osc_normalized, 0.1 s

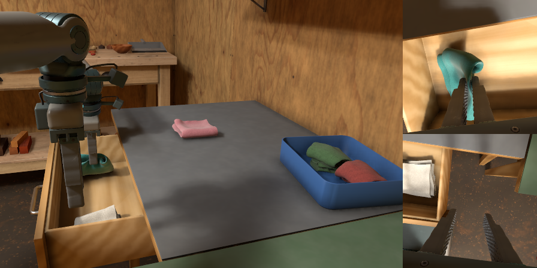R 539 -373 891, 0 0 -100, -1 -100 0, 50. L 578 107 734, -1 17 -98, 0 -98 -17, 10. Base. Camera 566 -939 1203, 31 88 -35, 95 -32 3

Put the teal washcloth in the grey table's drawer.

[0.000, 0.000, 0.000, 0.000, 0.000, 0.000, 0.23, -0.004, -0.032, -0.032, 0.032, -0.007, 0.001, 0.88, 0.000, 0.000, 0.000]
